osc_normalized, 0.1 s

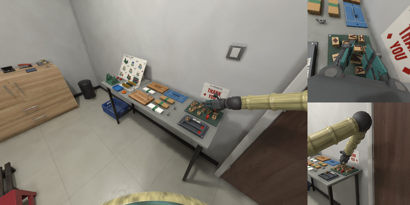R 820 -440 87, 73 32 -61, 43 -90 4, 32. Base. Camera 137 -3 641, 79 -2 -61, -2 -100 0

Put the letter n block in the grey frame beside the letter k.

[-0.090, 0.107, 0.008, -0.012, -0.006, 0.070, 0.60, 0.000, 0.000, 0.000]
